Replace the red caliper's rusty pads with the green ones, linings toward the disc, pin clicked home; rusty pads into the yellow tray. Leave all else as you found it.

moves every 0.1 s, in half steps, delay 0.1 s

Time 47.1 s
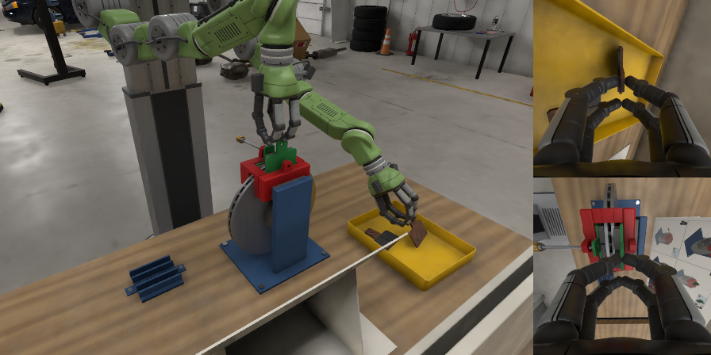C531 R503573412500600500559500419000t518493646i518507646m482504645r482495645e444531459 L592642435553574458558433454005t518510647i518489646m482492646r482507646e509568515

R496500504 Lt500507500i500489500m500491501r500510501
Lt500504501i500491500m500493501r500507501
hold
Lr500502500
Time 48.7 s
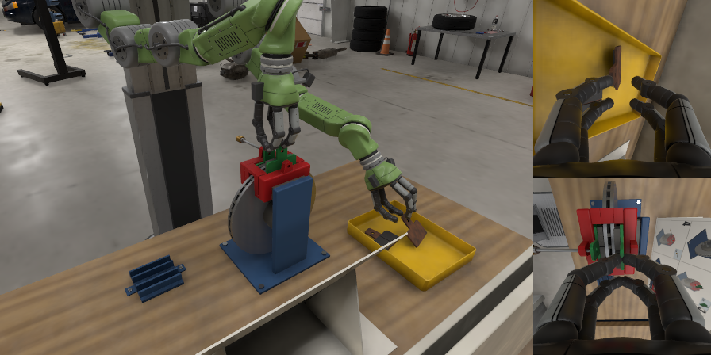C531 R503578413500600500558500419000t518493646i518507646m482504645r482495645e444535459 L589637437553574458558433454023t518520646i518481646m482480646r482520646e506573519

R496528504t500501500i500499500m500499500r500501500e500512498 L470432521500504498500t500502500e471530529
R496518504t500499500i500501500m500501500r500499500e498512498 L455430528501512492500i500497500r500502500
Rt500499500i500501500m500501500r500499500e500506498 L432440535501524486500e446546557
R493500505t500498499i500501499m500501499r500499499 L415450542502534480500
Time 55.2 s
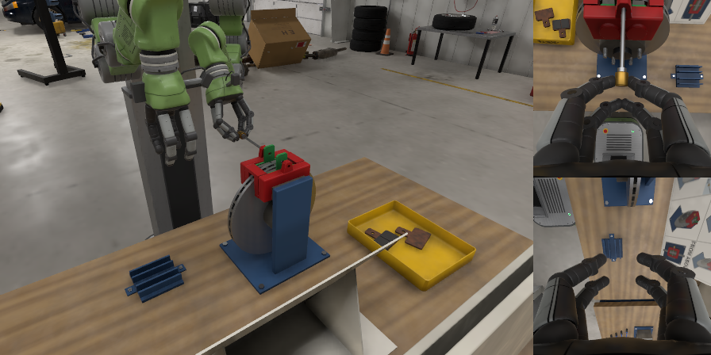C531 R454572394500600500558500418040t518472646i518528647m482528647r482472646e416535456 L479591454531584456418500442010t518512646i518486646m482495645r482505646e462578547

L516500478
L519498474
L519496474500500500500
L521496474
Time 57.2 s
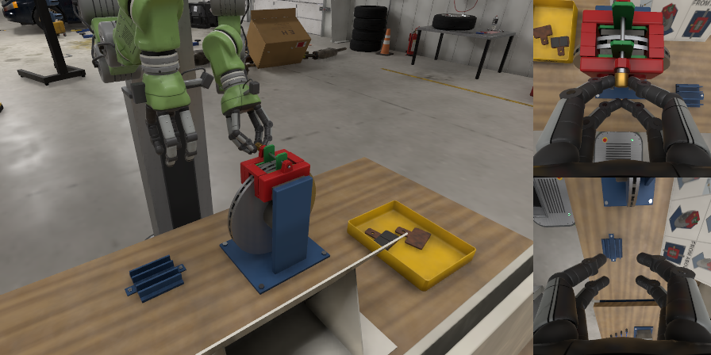C531 R455572394500600500558500418040t518472646i518528647m482528647r482472646e416535456 L491591437531585457419500442013t518514646i518484647m482493646r482506646e466575532

L500496504t500502499i500498499m500499499r500502499
L497486506t500506500i500495500m500494500r500506500
L495474508t500504500i500497500m500493500r500506500
L495462512t500507501i500493501m500487501r500512501
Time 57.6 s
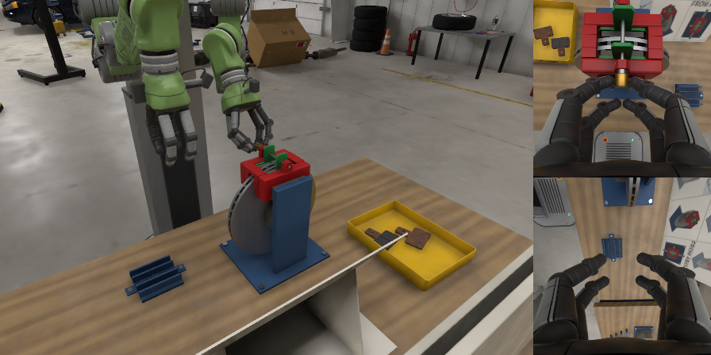C531 R455572394500600500558500418040t518472646i518528647m482528647r482472646e416535456 L490589437531585456418500442021t518518646i518481646m482490646r482510646e466575531

L494452516t501511501i500489501m500484501r500516501
L492442523t501516500i500484500m500481500r500519500
L489434531t500516500i500483500m500482500r500519500
L489432533t500510500i500490500
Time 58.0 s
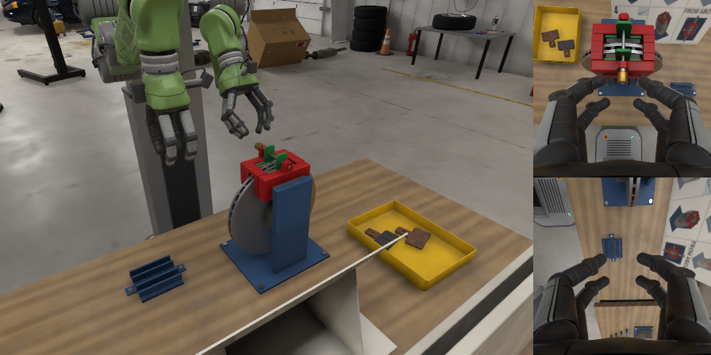C531 R455572394500600500558500418040t518472646i518528647m482528647r482472646e416535456 L489578440531584456418500442048t519532646i518468647m482472646r482528647e466571531

L491438531t500503500i500496500r500507500
L493452525i500501500m500497500
L496468518
L497484510
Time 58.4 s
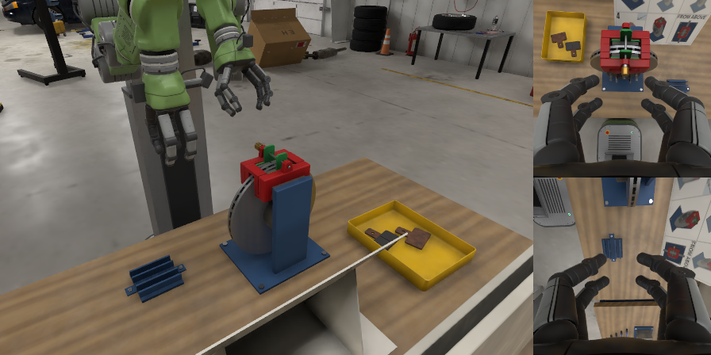C531 R455572394500600500558500418040t518472646i518528647m482528647r482472646e416535456 L487567446531584456418500442060t518538646i518461647m482463646r482538647e465564532

hold
hold
hold
hold
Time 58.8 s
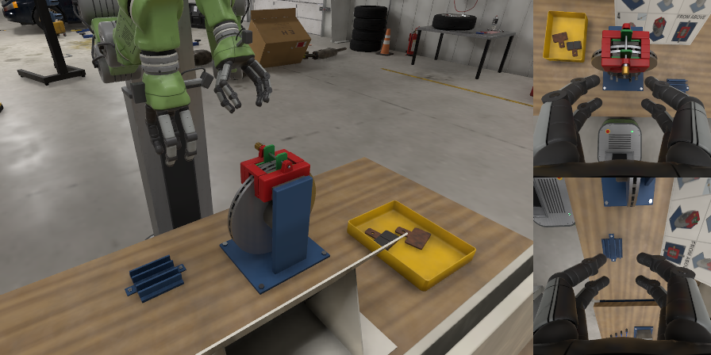C531 R455572394500600500558500418040t518472646i518528647m482528647r482472646e416535456 L487566446531585456418500442059t518538646i518462647m482462646r482538647e465563532

hold
hold
hold
hold
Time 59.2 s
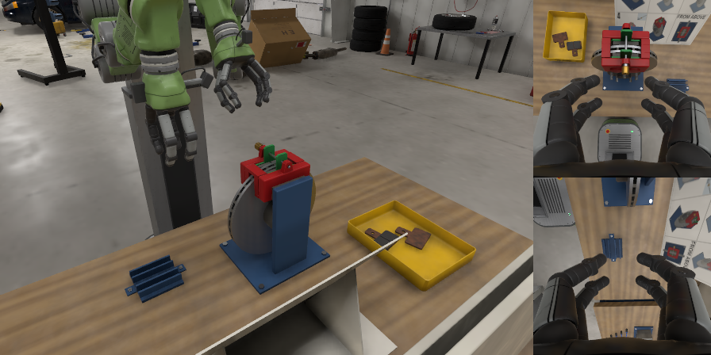C531 R455572394500600500558500418040t518472646i518528647m482528647r482472646e416535456 L487566446531585457418500442059t518538646i518462647m482462646r482538647e465563532

done
